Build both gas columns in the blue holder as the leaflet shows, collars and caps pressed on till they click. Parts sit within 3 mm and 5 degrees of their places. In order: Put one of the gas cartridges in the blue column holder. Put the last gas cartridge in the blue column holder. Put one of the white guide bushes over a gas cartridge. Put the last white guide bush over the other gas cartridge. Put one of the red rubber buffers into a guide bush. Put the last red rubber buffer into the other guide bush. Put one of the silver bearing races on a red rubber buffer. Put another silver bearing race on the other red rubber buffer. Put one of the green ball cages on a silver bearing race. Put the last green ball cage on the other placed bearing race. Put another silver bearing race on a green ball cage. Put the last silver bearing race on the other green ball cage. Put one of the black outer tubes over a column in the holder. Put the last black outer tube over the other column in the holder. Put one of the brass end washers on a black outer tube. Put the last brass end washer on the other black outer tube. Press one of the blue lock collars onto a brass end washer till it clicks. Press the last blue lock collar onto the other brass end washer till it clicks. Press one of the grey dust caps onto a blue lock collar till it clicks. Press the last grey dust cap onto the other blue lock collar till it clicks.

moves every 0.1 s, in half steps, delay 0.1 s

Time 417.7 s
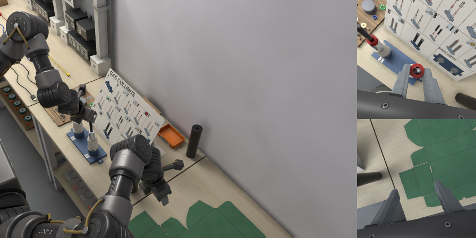C546 R514736394521597515559500419064e483668324 L440756490521586546591500459024e395658494

L500566500e541536496
L500570500
L500558500
L499544501
L499522499
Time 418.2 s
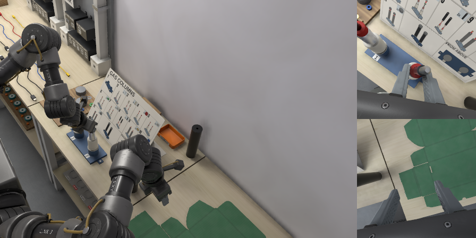C546 R515736394521597515559500419064e483668324 L440772490521586546591500459024e405667494

L499508499
hold
hold
L499502501499500501513
hold
hold
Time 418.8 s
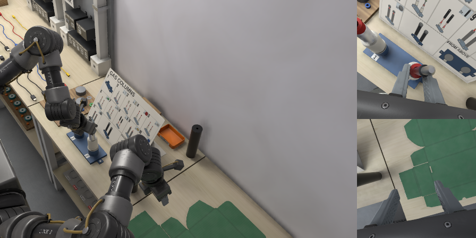C546 R514736394521597515559500419064e483668324 L440774490521586546591500459024e406669494

hold
L500496497
L495478489
L486462477
L465460456494504503500
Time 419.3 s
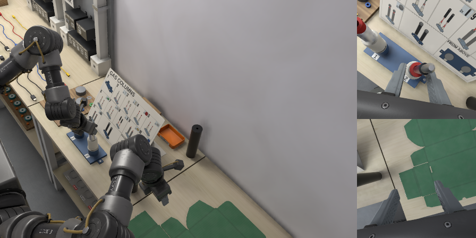C546 R514736394521597515559500419064e483668324 L439773489520587546591500459037e406668494

L443472444487508507500e465462498
L421486465477510511500e447472540
L412498501473512515500e431488587
L414504544473512515500e409506624
L424506574474512517500e392522638
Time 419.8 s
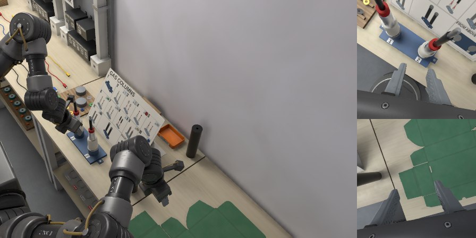C546 R514736393521597515559500419064e483668324 L424766481517593533588501453037e394660500

L428504587476512515500e373534637
L432502585479512515500e369544621
L432508585477512517500e368554603
L436514587477512517500e377558583
L442526590477512517500e397562566
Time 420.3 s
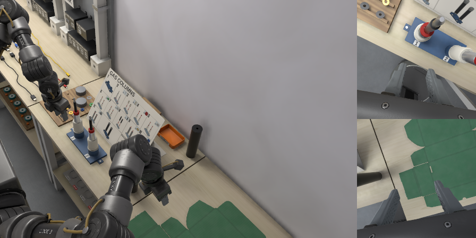C546 R514736394521597515559500419064e483669324 L406767502506599511582501443037e363670533

L448536590476512518500e423564550
L458550586477514519500e456560537
L466560580477514519500e485556528
L478574575478514521500
L488580568480514519500
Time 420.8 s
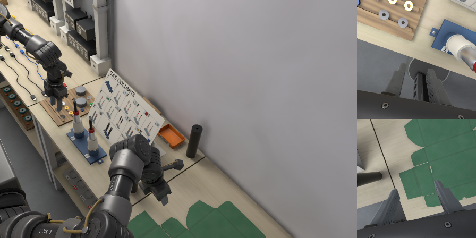C546 R514736394521597515559500419064e483669324 L393778525489599488575500434037e345686546

L495586564481512518500
L501584555484512515500e565568512
L502570542488510514500
L502552528493508510500
L503528514497504506500
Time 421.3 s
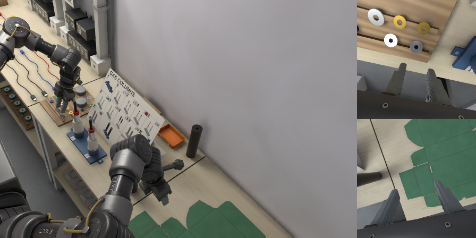C546 R514736394521597515559500419064e483668324 L392799540472592474568500426037e358701550

L503508503
hold
L500500500
L501504501
L500524500
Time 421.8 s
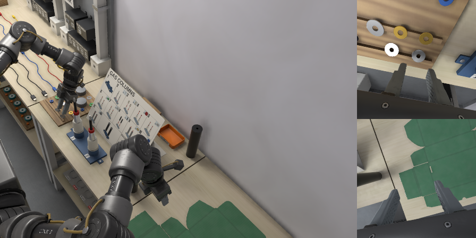C546 R514736394521597515559500419064e483668324 L392802542469591473566500425037e362704550

L500544497
L499546499
L500536500
L500520500e500518503
Le497512503
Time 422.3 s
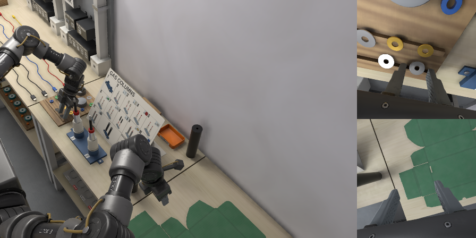C546 R514736394521597515559500419064e483668324 L392811542469591473566500425037e364710550

hold
hold
hold
L500502500500500500463
hold
hold
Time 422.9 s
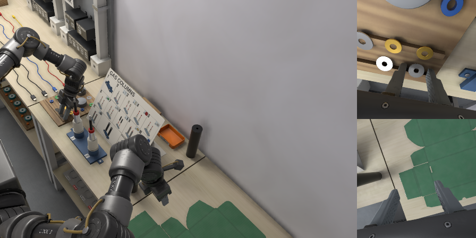C546 R514736394521597515559500419064e483668324 L392812542470591473566500425028e364711550

hold
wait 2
L497486500
L499466499
L507440493503504494500
L516420488506508492500
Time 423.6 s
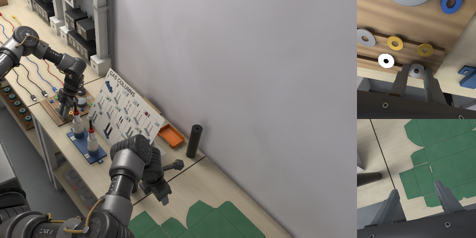C546 R514736394521597515559500419064e483668324 L392809542470591473566500425027e363709550

L522406482509510489500
L522402479510510490500
L523400478509510489500
L524404476509510489500e482432478
L529406472507510487500e491418467
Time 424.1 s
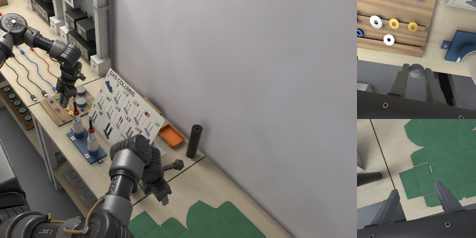C546 R514736394521597515559500419064e483668324 L397785537477596483560500420027e356694548

L533406468507510487500e495420463
L536408462509510489500e496432465
L539412460510510487500e499444467
L540414458507510487500e501444463
L540414458506510486500e501432452
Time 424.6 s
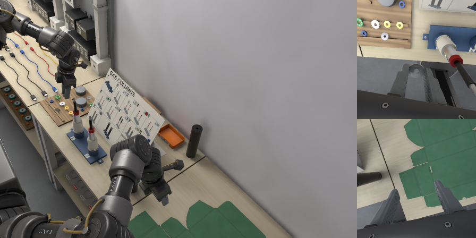C546 R514736394521597515559500419064e483668324 L406761528487599493552500415027e355676539

L542418457507510487500e504434449
L543428455507510487500e508448456
L540454458506508489500
L534478467503506492500
L520496481
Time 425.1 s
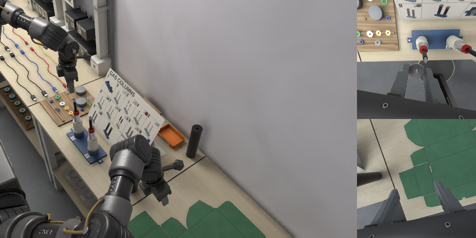C546 R514736394521597515559500419064e483668324 L416742517498600499545500410027e356662528

L507500493
hold
hold
L500502500506500497500
L500506500509500497500
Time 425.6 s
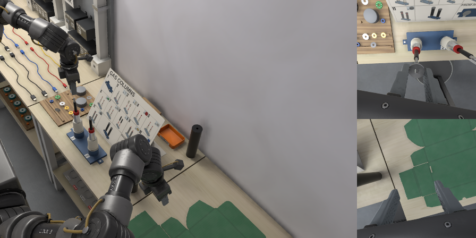C546 R514736394521597515559500419064e483668324 L419741514500600500544500410027e358661527

L499516499507500499500
L499526499
L499534501
L500538503
L500536500
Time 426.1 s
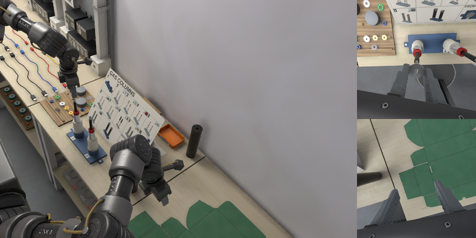C546 R514736394521597515559500419064e483668324 L419747514501600504544503410027e359663529

L499534499
L499532499
L500530500
L500520500
hold
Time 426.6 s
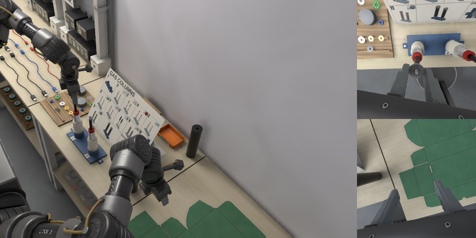C546 R514736394521597515559500419064e483668324 L419755514501600504544503410027e362668532

hold
hold
L500500500500500500513
hold
hold
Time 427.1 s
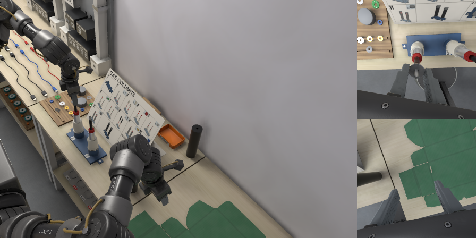C546 R514736394521597515559500419064e483668324 L418756514501600504544503410027e362668532

hold
L500486500
L499464499e488476484
L487446510499498501500
L467440532496494507500
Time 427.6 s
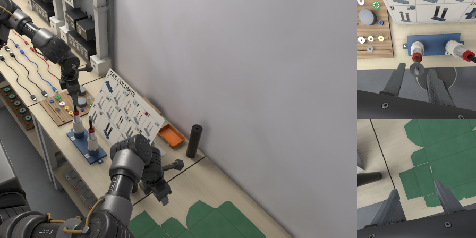C546 R514736394521597515559500419064e483668324 L419753514501600504544503410040e361666531

L451468550493492513500
L444520560491490514500
L444564563490490515500
L447580560488490514500e485548539
L448582556490490513500e487548535
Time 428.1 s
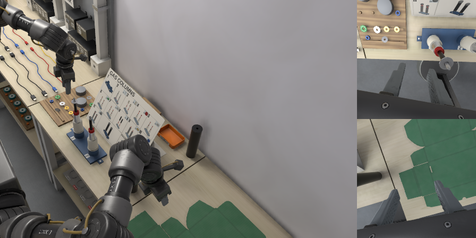C546 R514736394521597515559500419064e483668324 L407752526491600497550502413040e352668535

L450582552493490513500
L451584550493490513500
L453586549490488513500
L455590546490488513500
L458592543490490513500
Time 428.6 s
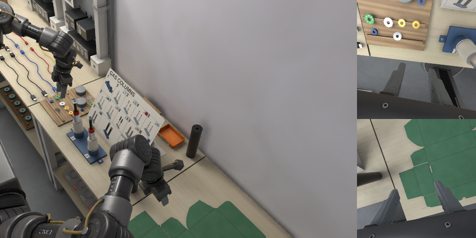C546 R514736394521597515559500419064e483669324 L394774540481597487558500418040e350682544

L461592540491490511500
L465590536491490511500e515572524
L470580529493492510500
L477564522493494507500
L486540514496496504500
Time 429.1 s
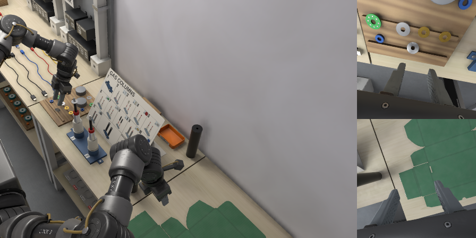C546 R514736394521597515559500419064e483668324 L385797551472593476565500424040e354700550

L494516506
hold
hold
hold
L501524499
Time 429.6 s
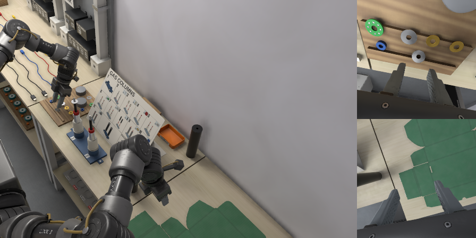C546 R514736394521597515559500419064e483668324 L383802552470592474566500425040e356703551

L501546499e503544509
L500548497
L500536500
L500520500
hold
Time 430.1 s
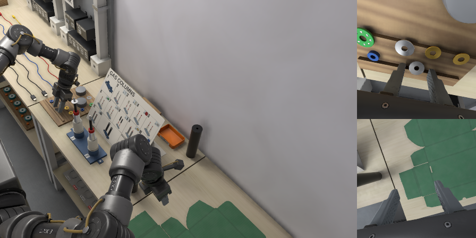C546 R514736394521597515559500419064e483668324 L383811552470592474566500425040e356711552

hold
hold
L500502500500500500460
hold
hold
hold
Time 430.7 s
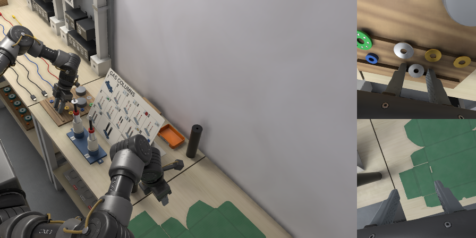C546 R514736394521597515559500419064e483668324 L383812552470592474566500425028e357711552

hold
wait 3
L499486499
L503468497
L526446483503502497500
L549430467504506493500
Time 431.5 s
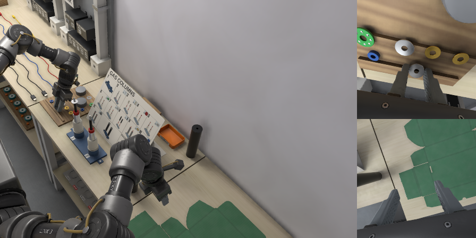C546 R514736394521597515559500419064e483668324 L383809552471592474566500425027e356710552

L563422459506508492500
L567416454506508492500
L569416453506508492500
L570418454506508492500e530442474
L570418454506506492500e536432465
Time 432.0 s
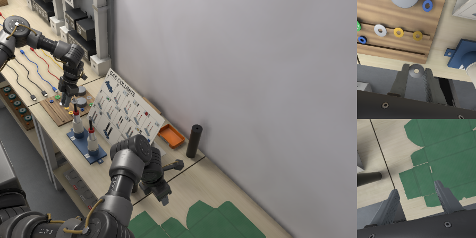C546 R514736394521597515559500419064e483668324 L399789542476595481561500421027e359697548

L570416454507506490500e536424457
L569416453506508492500
L569416453506508492500
L570418454506508492500
L569418453506508489500e535434441
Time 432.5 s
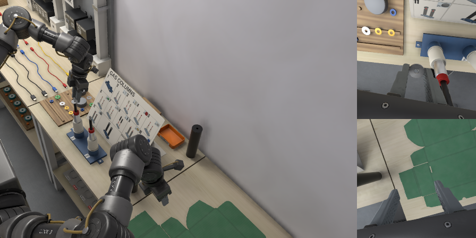C546 R514736394521597515559500419064e483668324 L417767529483598488556500417027e369680538

L566422447506508489500e531434437
L562424437507508490500e529446441
L558434422507508490500e528460448
L551448412506508489500e523466452
L538464404506508489500
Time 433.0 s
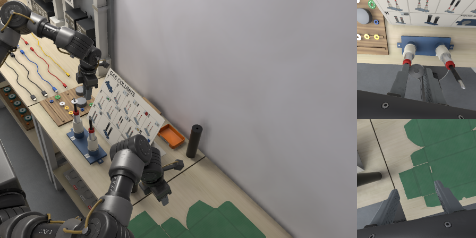C546 R514736394521597515559500419064e483668324 L433747514491599495549500413027e377666523

L527476401506508489500
L517486414503506492500
L510496435502506493500
L505500465
hold
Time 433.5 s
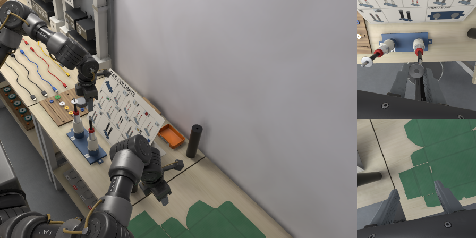C546 R514736394521597515559500419064e483669324 L440741491500600500544500410027e382661514

hold
hold
L499516501
L500530500
L499538501
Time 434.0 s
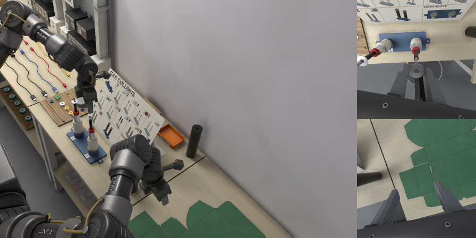C546 R514736394521597515559500419064e483669324 L440743490500600500543500410027e382662514

L500538503
L499538501
L500534500
L500532500
L500530500
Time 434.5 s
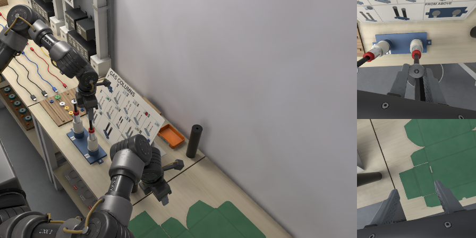C546 R514736394521597515559500419064e483669324 L440752490500600500543500410027e385667518

L500520500e506504500
Le501496496
hold
hold
L499500501500500500513
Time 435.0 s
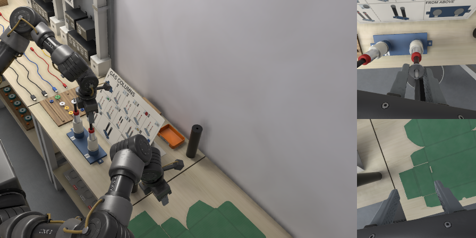C546 R514736394521597515559500419064e483668324 L440756490500600500543500410027e387668518

hold
L500500500
hold
L500496500
L500476500
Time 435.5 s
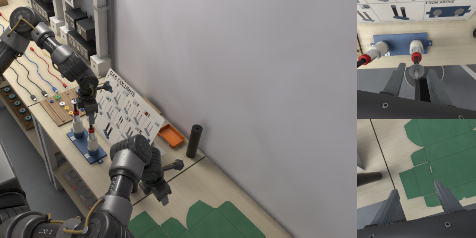C546 R514736394521597515559500419064e483668324 L440757490500600500543500410040e387668518

L499454504
L492438530
L486436561
L480440583
L479450596
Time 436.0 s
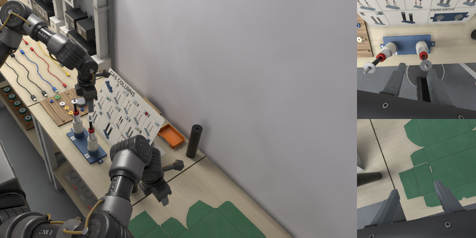C546 R514736394521597515559500419064e483668324 L438743498500600500543500410040e380663518

L477474603
L476500604
L477530597e477518531
L480550594
L480564592
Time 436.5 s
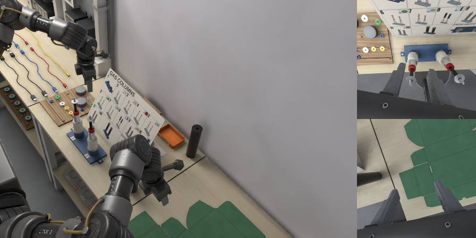C546 R514736394521597515559500419064e483668324 L433742524500600499543500410040e370663524

L480566589
L482568587
L480568586
L482570585e494556540
L482572582e497558537
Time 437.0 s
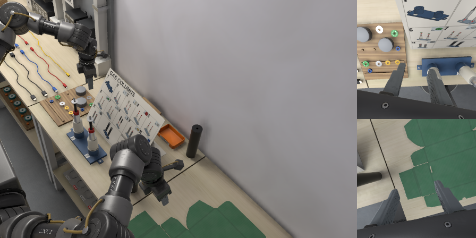C546 R514736394521597515559500419064e483668324 L428760547500600500543500410040e368674534

L482580576e499566537
L485586568e501572535
L489594555e505574531
L491600545e505578528
L494600528e504576524
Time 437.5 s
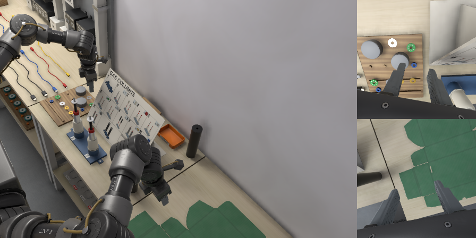C546 R514736394521597515559500419064e483668324 L424782565500600500543500410040e369692543

L497598517e504580521
L498582510e505566514
L499560504
L500532500
hold
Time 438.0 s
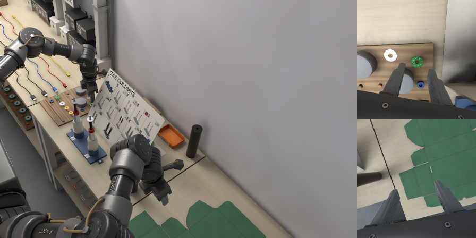C546 R514736394521597515559500419064e483669324 L424803569500600500543500410040e371709548

hold
hold
L501522499
L501544499
L499550499e504546504
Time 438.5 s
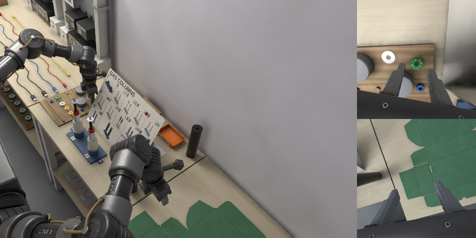C546 R514736394521597515559500419064e483668324 L424807568500600500543500410040e371711548

L500538500
L500520500
hold
L499500499
L499500499500500500460
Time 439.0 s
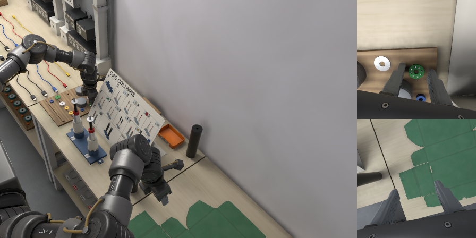C546 R514736394521597515559500419064e483668324 L424813568500600500543500410040e371718549

hold
hold
hold
L500500500
hold
hold
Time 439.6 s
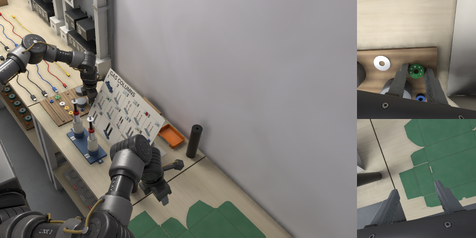C546 R514736394521597515559500419064e483668324 L424813568500600500543500410026e371718549

hold
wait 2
L500484500
L500466497
L499440479
L498422455
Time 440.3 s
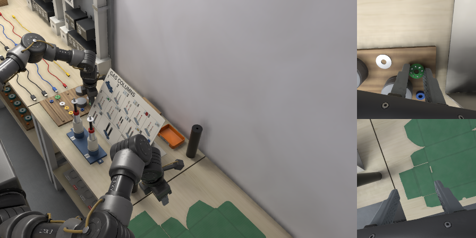C546 R514736394521597515559500419064e483668324 L424810568500600500543500410025e371716549

L498406441
L497402436e480428491
L497398436e485420484
L497400436e488416479
L495400435e489418474
